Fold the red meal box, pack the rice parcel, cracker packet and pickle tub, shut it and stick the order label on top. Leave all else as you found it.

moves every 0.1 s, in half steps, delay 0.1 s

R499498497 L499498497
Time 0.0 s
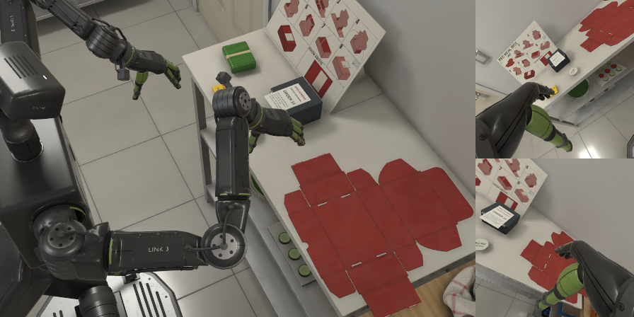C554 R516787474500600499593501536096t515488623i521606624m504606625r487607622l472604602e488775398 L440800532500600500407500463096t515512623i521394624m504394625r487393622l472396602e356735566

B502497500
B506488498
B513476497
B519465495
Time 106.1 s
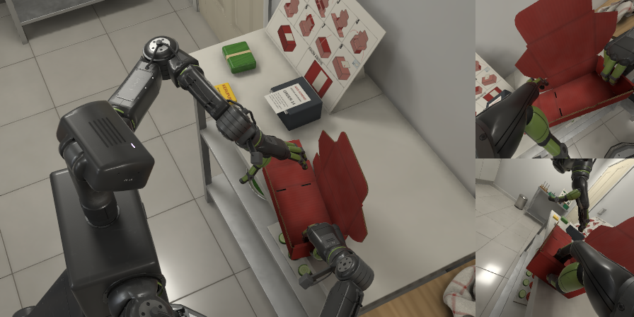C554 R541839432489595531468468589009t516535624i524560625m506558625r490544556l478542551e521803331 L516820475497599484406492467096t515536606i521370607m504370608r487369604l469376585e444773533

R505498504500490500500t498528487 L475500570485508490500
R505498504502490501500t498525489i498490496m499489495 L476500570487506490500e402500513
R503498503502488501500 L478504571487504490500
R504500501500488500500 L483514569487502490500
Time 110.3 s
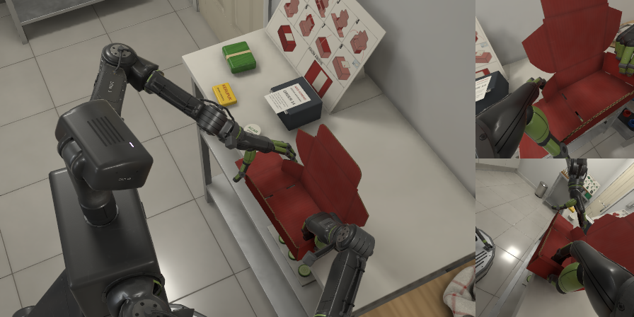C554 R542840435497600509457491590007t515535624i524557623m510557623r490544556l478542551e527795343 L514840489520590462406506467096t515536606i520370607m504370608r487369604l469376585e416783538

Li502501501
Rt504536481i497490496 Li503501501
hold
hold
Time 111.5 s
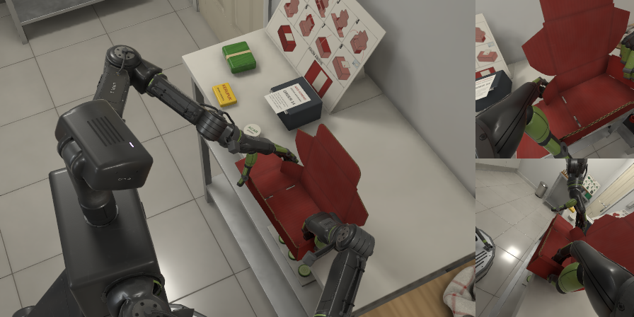C554 R542840435497600509457491590007t515535624i523557623m510557623r490544556l478542551e527795343 L515839487522591464408507461096t515533610i521371607m504386622r487386617l472394601e419784538

Rm498485493 L503498499500496500500t501476513i500512506m500505498
Rm504487494 L504498501500496500500t501470513i499516507m501510500
L504498501502496501500i499513506m501512502
Rm500485493 L504498500501496503500t501478505i500516508m500509503r500505503l500502502
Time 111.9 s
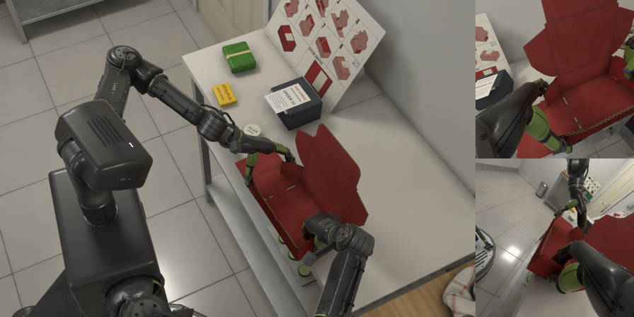C554 R542840435497600509457491590007t515535623i523557623m505558624r490544556l478542551e527795343 L515839488523591465410507458096t515510622i520382613m504394621r487382615l472387596e419785538

L504498500499496502500t500483502i501515507m500506503r500506504
L504498500500496500500t499481501i501517507m500508504r500510506l500507505
L504496500500496500500t499481500i501516506m500509502r500510505l500508505
L506496500t500484499i500512504m500508501r500508503
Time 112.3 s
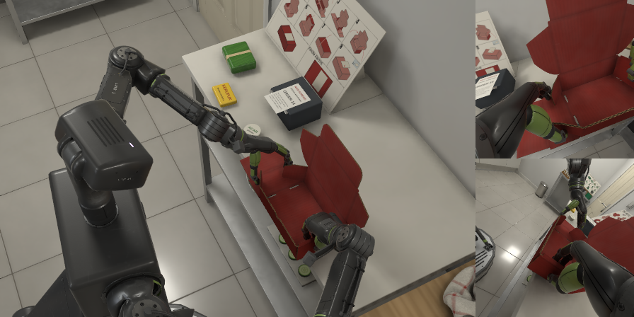C554 R542840435497600509457491590007t515536623i523558624m503558624r490544556l478542551e527795343 L516839488523591466411506455075t514491625i521399621m504403626r487390620l472392600e421785538

L508496501500496500500t501482502i500514506m500512499r500513501l500510506
Rt504535482i498487496m502486494 L506496500499496502500t502489500i500513504m500517498r500516500l500512506e511492500
L504496500t503498499i500509501m500513499r500519500l500516506
L504498500500498500500t503538496i500486498m500481500r500493500l500495498
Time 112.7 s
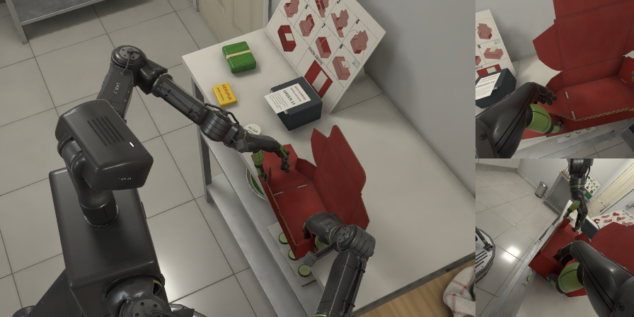C554 R543840435497600509457491590007t516536623i523559624m503557624r490544556l478542551e527795343 L518839489523591466412505453045t513475626i521413627m504417625r487404622l472403606e422785538

Ri498486494 Lt503548494i501479497m500476501r500485500l500488494
Lt502543492m500476500l500488495
Rt502535482 Lt500511497r500494499l500495497
R498498499500500500500 Lt499495502
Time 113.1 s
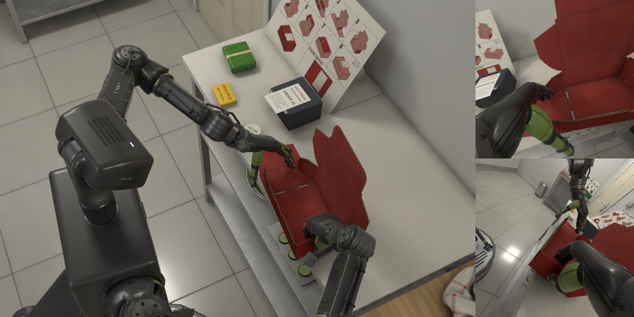C554 R543840435496600509457491590005t516536623i522558624m504556624r490544556l478542551e527795343 L518838489524591466412505452096t516521620i521396625m504397626r487396622l472399604e423784538

Lt499491503r500499500
Lt499494502
Rt501533482m502487493 Ll500501501
hold
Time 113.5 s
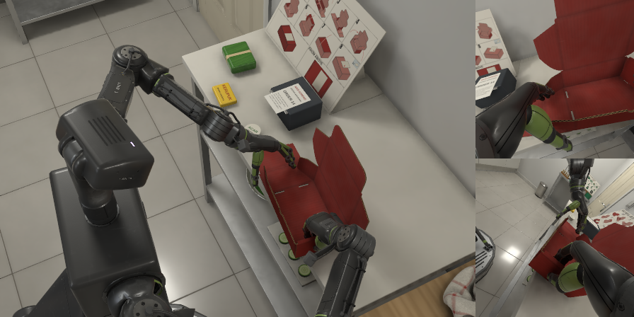C554 R543840435496600509457491590005t516537623i522559624m504556624r490544556l478542551e527795343 L518839489523591466412505452096t515512623i521396624m504394625r487394622l472396602e423784538

Rt500532483m501488493 Ll500500501
R498504495t498525489i500491497m499491496r500500499
R498508495t498528487i499489496m498490495
R498510495498500499500t499531484i499487495m498488494
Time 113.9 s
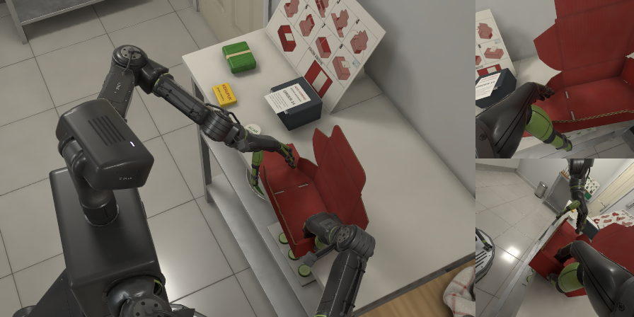C554 R543840435496600509457490590006t516537623i523559624m507557624r490544556l478542551e526795343 L518839489524591466412505452096t515512623i521396624m504394625r487394622l472398603e423784538

Rt500533482i498486495m499487493r500499500
R498510495
hold
Rt499529486i498488495m499488494
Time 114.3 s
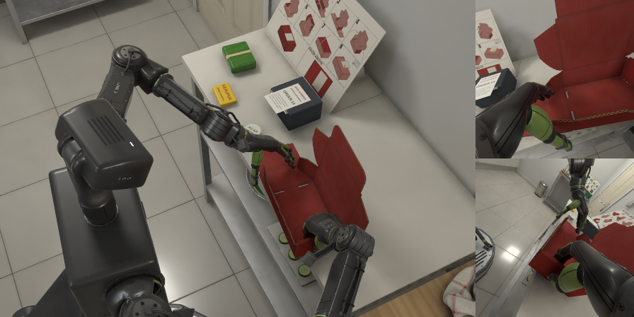C554 R543840435497600509457491590005t516537623i524558624m507556624r490544555l478542551e526795343 L518839489524591466412505452096t515512623i521396624m504394625r487394622l472398603e423784538

R497510497497498501500t499514495i499495498m499495498
R497508497496496500500t500499500i500501500m500501500r500501500
R495506496494496500500t500498500i500502500m500503500r500501500
R495506496494496498500
R497502497496496499500 L499496497
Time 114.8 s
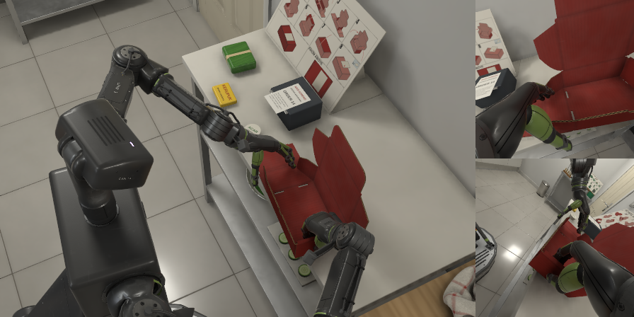C554 R542840435497600506456493590010t516535623i524561624m506559624r490544555l478542551e527795344 L518839489523591466412505452096t515512623i521396624m504394625r487394622l472398603e423784538

R497500497496496499500r500499500
R497500497496498499500m500499500
hold
Rt499500500i500502501m500502501r500497510l501497509
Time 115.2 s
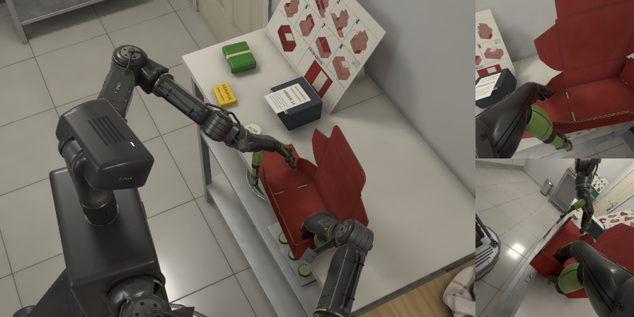C554 R542840435498600503454496589012t516534623i524562624m506560624r490544555l478542551e527794345 L518838489523591466412505452096t515512623i521396624m504394625r487394622l472398603e423784538

Rt499504499i499500500m500500501r500497509l501497508
R499500497t500507499i499498500m500498500r500499504l500499503
Rr500501499l501501498
Rm500497498r500501498
